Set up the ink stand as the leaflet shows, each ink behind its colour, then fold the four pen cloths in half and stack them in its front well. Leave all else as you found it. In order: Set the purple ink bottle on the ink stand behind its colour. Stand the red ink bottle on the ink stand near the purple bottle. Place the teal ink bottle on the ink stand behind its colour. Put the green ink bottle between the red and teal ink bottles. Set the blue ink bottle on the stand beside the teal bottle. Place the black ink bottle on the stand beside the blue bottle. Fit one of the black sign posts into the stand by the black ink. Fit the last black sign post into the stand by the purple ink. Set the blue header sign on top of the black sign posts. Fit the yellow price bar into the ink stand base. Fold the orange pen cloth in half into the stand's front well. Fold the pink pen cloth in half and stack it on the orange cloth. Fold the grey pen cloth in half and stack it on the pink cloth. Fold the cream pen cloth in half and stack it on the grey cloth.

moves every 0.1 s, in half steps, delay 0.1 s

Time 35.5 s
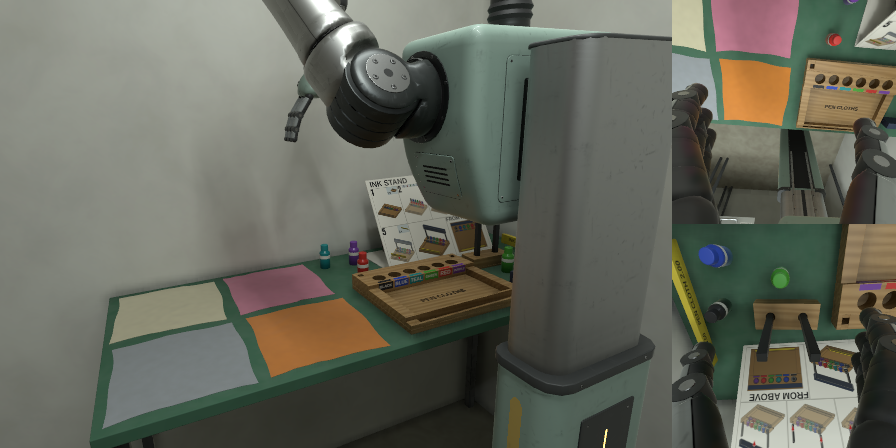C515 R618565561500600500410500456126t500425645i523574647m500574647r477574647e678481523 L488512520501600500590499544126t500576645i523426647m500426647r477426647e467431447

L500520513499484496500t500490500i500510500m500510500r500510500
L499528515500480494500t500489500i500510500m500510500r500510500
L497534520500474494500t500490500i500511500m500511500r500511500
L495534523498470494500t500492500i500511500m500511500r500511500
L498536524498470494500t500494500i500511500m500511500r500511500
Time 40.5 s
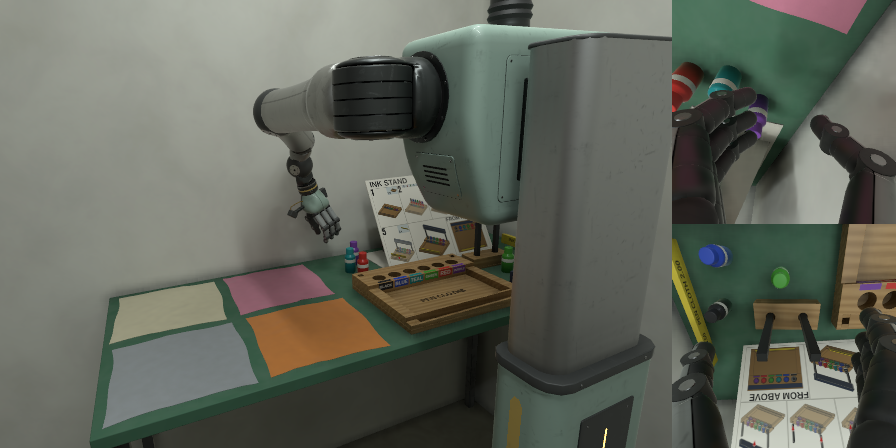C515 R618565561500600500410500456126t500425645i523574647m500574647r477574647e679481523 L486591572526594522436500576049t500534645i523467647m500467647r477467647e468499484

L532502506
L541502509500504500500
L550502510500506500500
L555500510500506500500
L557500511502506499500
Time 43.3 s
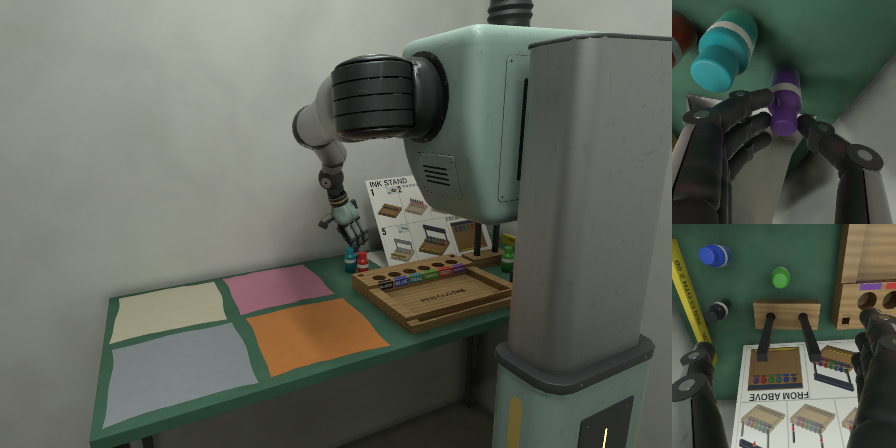C515 R618565561500600500410500456126t500425645i523574647m500574647r477574647e678481523 L509602578528594520442500582020t500519644i523482646m500481646r477482646e487507492

Lt500490496i500505498m500510497r500505498
Lt500481493i500509497m500513496r500509497
Lt500483493
Li500507498m500514495
L499500498t500488495m500515495r500502500
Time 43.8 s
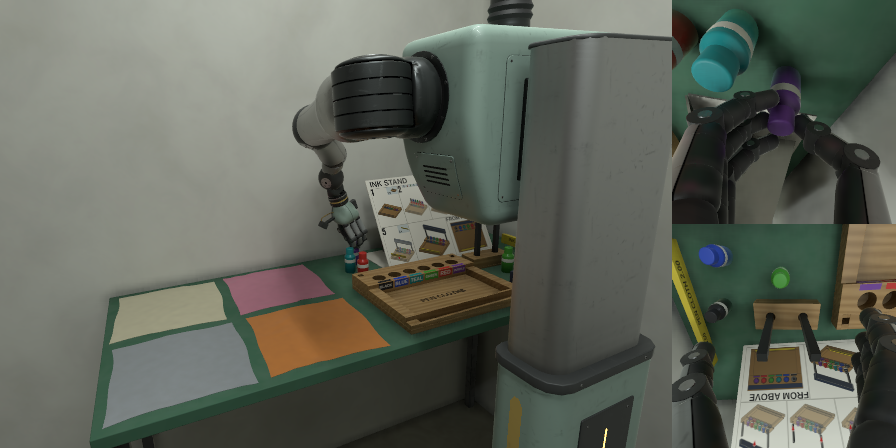C515 R618565561500600500410500456126t500425645i523574647m500574647r477574647e678481523 L509602578528594520442500582017t500516643i523487645m500480647r477491644e487507492

L499490498t500491496i500504499m500512496r500499500
L499478496t500494498i500501500m500510497r500497501
L498460494t500497499i500496502m500508498r500496502
L498446494t500498500i500495502r500496502
L496432495t500498500
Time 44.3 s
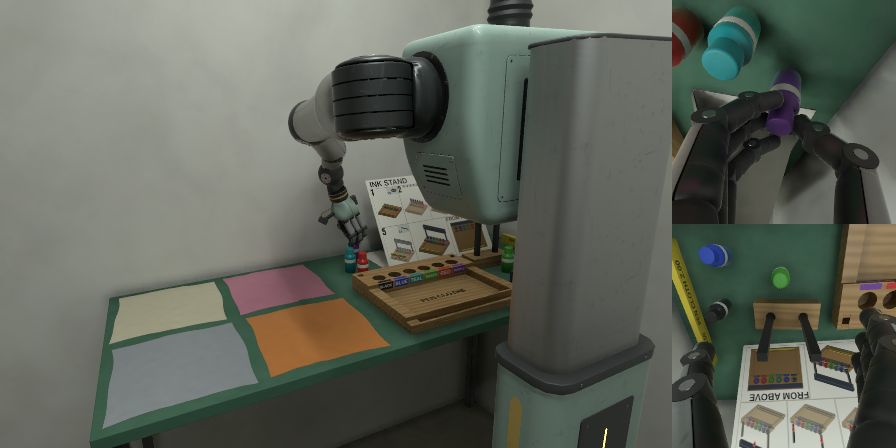C515 R618565561500600500410500456126t500425645i523574647m500574647r477574647e678481523 L509597578528594520442500582018t500516643i523490644m500480647r477490644e484504491

L497428492t500499500i500499500m500507498r500497501e479450495
L501428485t500499500i500499500e471448491
L510436473t500501500m500506498r500497501e467452484
L522458456500502500500m500505499
L533480439500504500500i500499501m500504499
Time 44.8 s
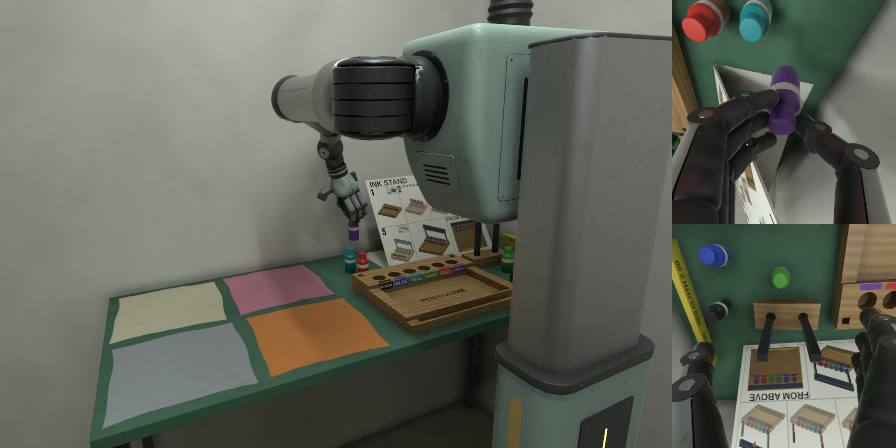C515 R619565561500600500410500456126t500425645i523574647m500574647r477574647e679481523 L510578575528594520442500582019t500518645i523486646m500481647r477487646e476491488

L537490431499506498500t500498499m500505498
L537494431499506498500t500496498i500501500m500505498r500501499
L540498433t500495498
L544498433500504500500
L551500441500506500500t500493498i500502499m500507498r500502500
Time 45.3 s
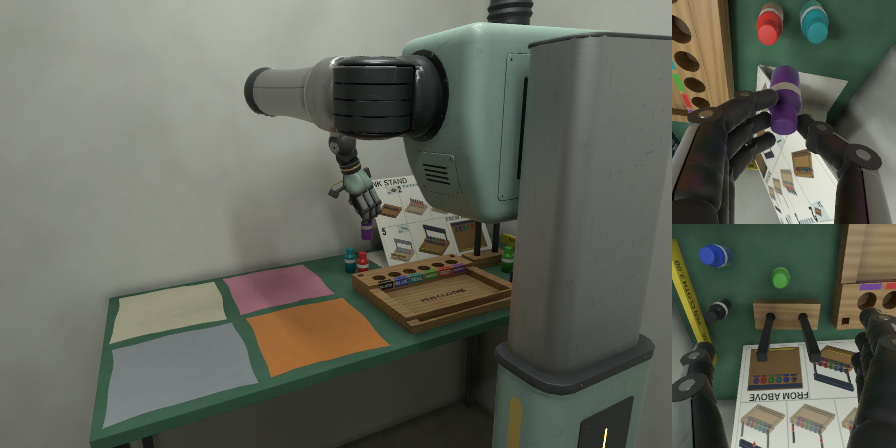C515 R618565561500600500410500456126t500425645i523574647m500574647r477574647e678481523 L520575558529594519445500584019t500519644i523486646m500482647r477486646e463489481

L560502453499506498500t500491498i500503499m500508498r500502500e505494502
L565504462t500491497m500509497r500503499e514496510
L568504465500504500500
L571504466500506500500t500495499m500508498r500501500
L569506467t500498500i500499501m500507498r500499501
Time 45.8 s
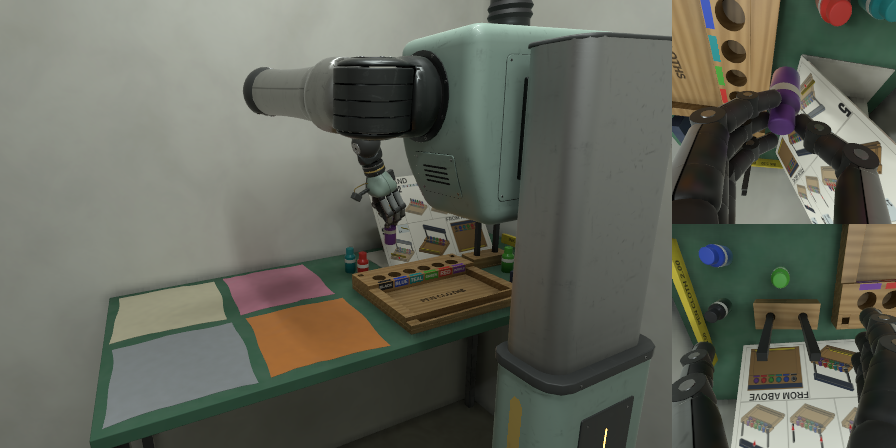C515 R618565561500600500410500456126t500425645i523574647m500574647r477574647e678481523 L537575546530594518449500586018t500517644i523488645m500481647r477489645e464488482

L568504471500504500500t500499500i500498501r500498501
L570504477500506500500t500499500m500506498r500497501
L573508491t500499500
L573510508499504498500m500505499
L572510517499504498500t500499499i500498500m500504499
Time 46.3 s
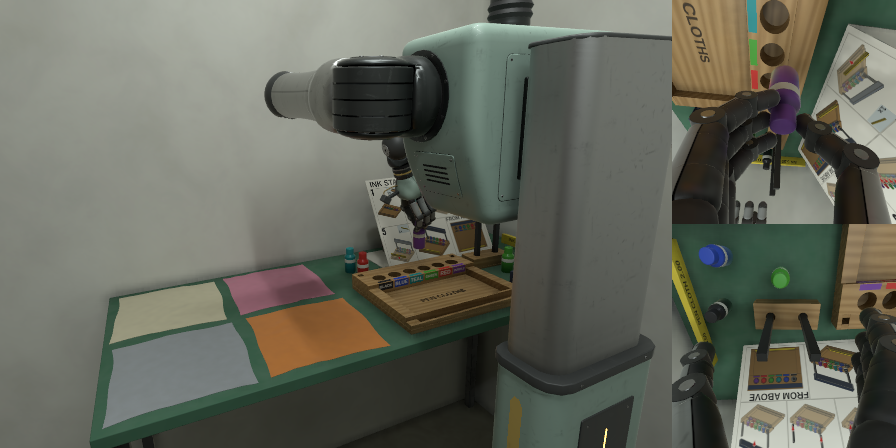C515 R618565561500600500410500456126t500425645i523574647m500574647r477574647e678481523 L556576540530594516453500588019t500519645i523487646m500481647r477487646e475491488

L571510519500504500500
L571512521502506499500t500499499r500499500
L566516519
L547528513500502500500
L526536508t500497499i500501500m500505498
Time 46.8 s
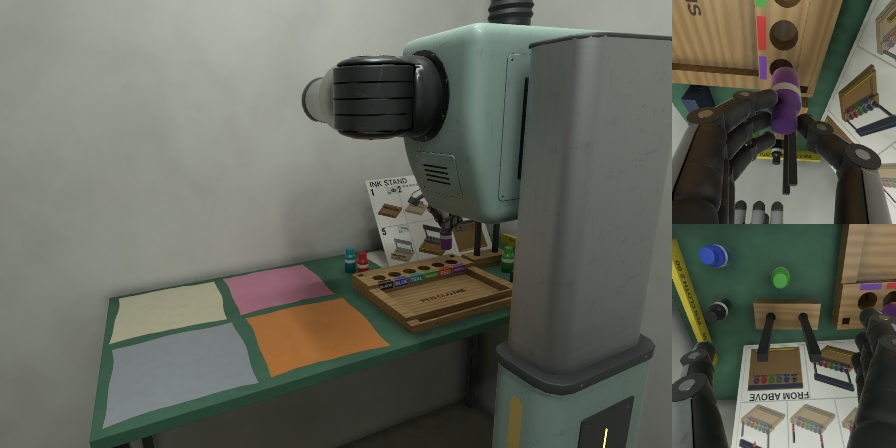C515 R619565561500600500410500456126t500425645i523574647m500574647r477574647e678481523 L576580546531594515457500590020t500520645i523485646m500482647r477486646e494494495

L511532502t500495499r500501500
L503524497502500499500i500502500
L499512498m500505499r500502500
Lr500501500
Lt500497499i500499500m500505499
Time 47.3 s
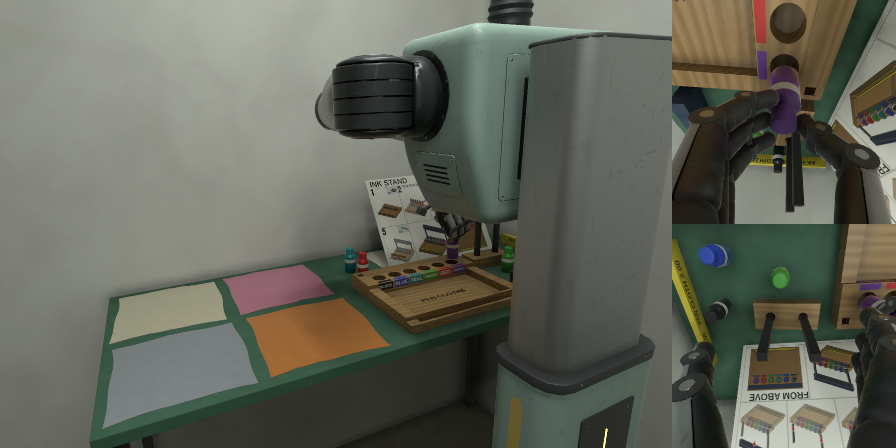C515 R618565561500600500410500456126t500425645i523574647m500574647r477574647e678481523 L580587547531594515457500590019t500519645i523487646m500482647r477486646e499498496

Lt500498499r500499500
L499502496t500499499m500504498
L496504495
L495506491t500499500m500504499
L495508491
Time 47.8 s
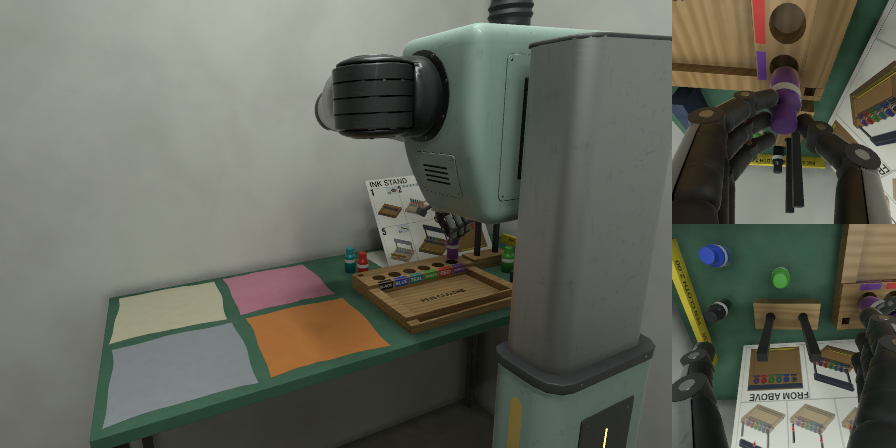C515 R619565561500600500410500456126t500425645i523574647m500574647r477574647e678481523 L580587547531594515457500590020t500519645i523486646m500482647r477486646e499499496

L495510493t500495499i500501500m500505499r500501500
L496512495e500498500
L497512497t500496499m500504499
L499510496t500498499i500499500r500499500
L499510496m500504499
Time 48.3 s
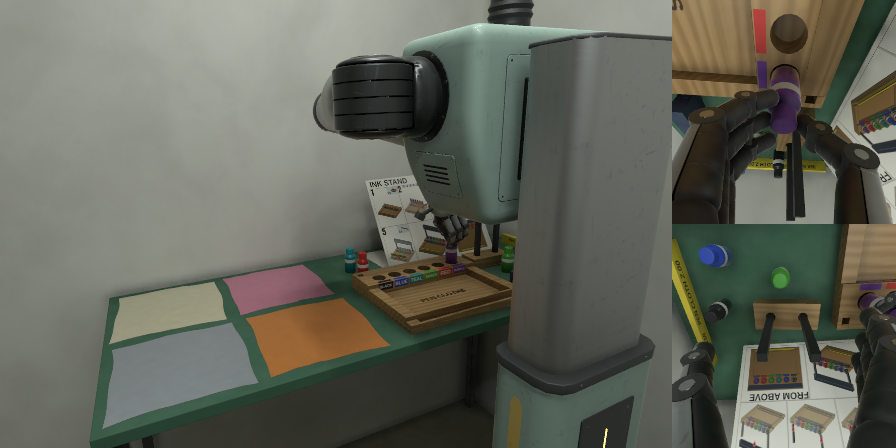C515 R619565561500600500410500456126t500425645i523574647m500574647r477574647e678481523 L579590546531594515457500590019t500519645i523486646m500482647r477487646e498499495

L499512498t500499499
L499512498
L499512498m500503499
L499512498
L499512498t500496499i500501500m500504498r500501500
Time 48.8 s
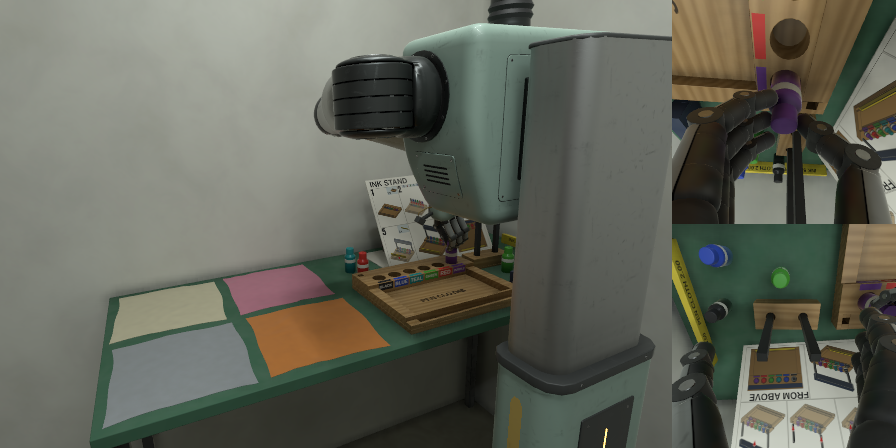C515 R618565561500600500410500456126t500425645i523574647m500574647r477574647e678481523 L579593546531594515457500590020t500520645i523485646m500482647r477486646e499501495

L499510498t500495499m500505498
L501510496i500502500
L501512496i500501500
L499512498t500497499
L499510498t500498499i500499500m500504499r500499500
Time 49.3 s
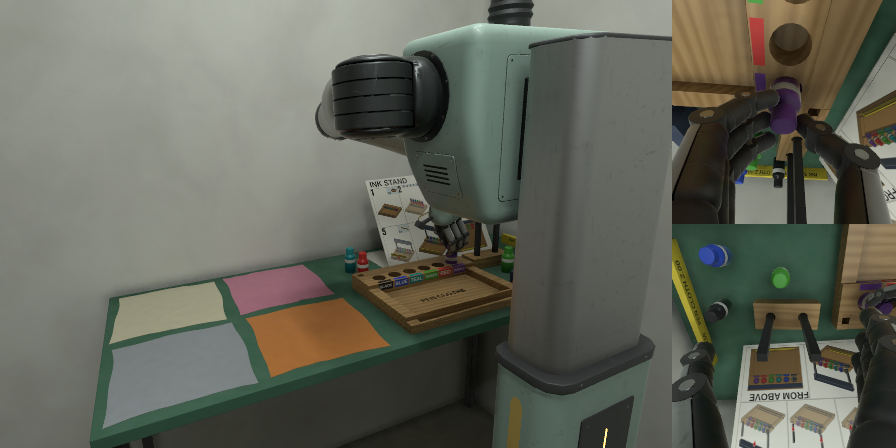C515 R618565561500600500410500456126t500425645i523574647m500574647r477574647e678481523 L580596546531594515457500590019t500519645i523487646m500482647r477486646e499503495

hold
Lt500499499
Lt500499500
Lt500498500
Lt500499500m500502499
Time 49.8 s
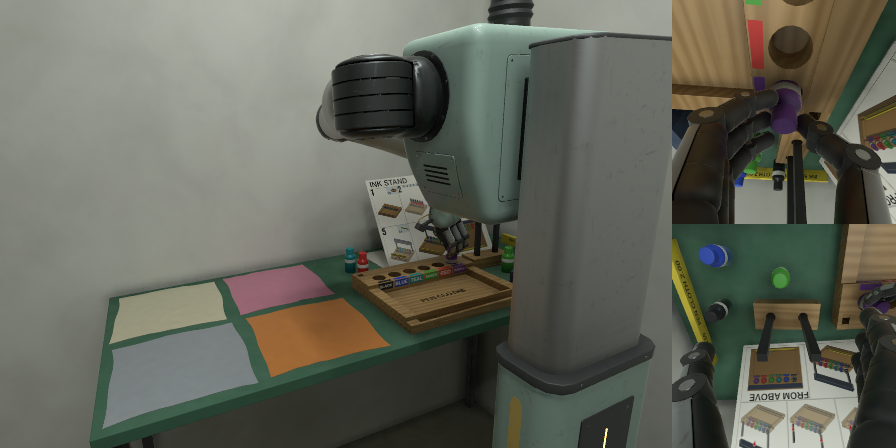C515 R618565561500600500410500456126t500425645i523574647m500574647r477574647e678481523 L580598546531594515457500590020t500520645i523486646m500482647r477486646e500504495

Lt500499500m500501500
Lt500500499m500499500
Lt500501500i500499500m500499500r500499500
Li500498500m500498500r500498500
Lt500502500
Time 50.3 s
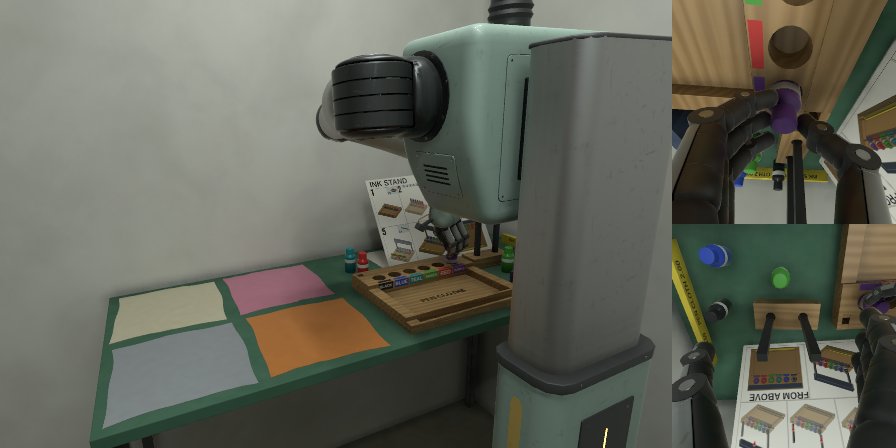C515 R618565561500600500410500456126t500425645i523574647m500574647r477574647e678481523 L580598546531594515457500590021t500520645i523486646m500481647r477485646e500504495

Lt500504500i500495500m500496500r500495500
Lt500508499i500490500m500493499r500491500
Lt500510499i500487500m500491499r500488500
Lt500511500i500487501m500490500r500487501
Lt500507500i500491500m500493500r500491500
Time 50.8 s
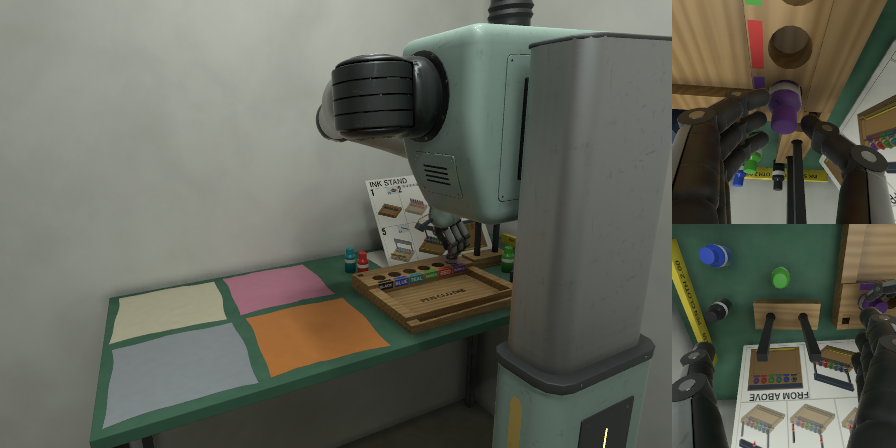C515 R618565561500600500410500456126t500425645i523574647m500574647r477574647e678481523 L580598546531594515457500590034t500526645i523477646m500475647r477477646e500504495

Li500495500
Lt500502500
Lr500499500
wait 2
L499498498
L499492498
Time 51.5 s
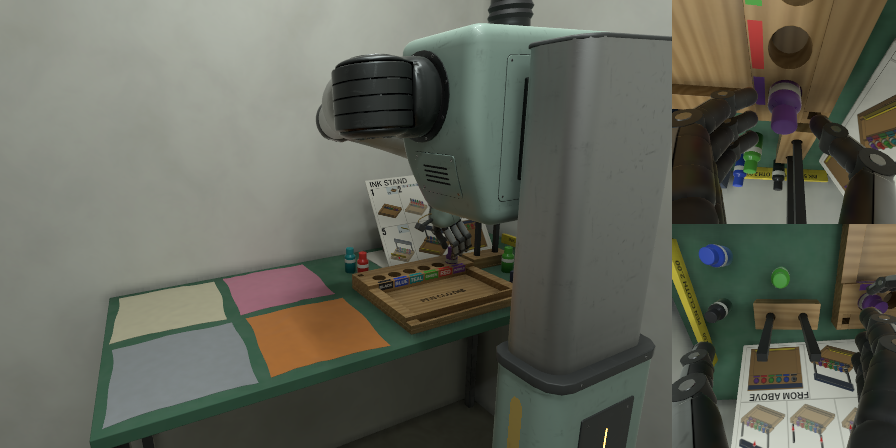C515 R618565561500600500410500456126t500425645i523574647m500574647r477574647e678481523 L580598546531594515457500590047t500533645i523468646m500468647r477468646e500504495

L499484498
L497476499
L497468497
L494462494
L489464493
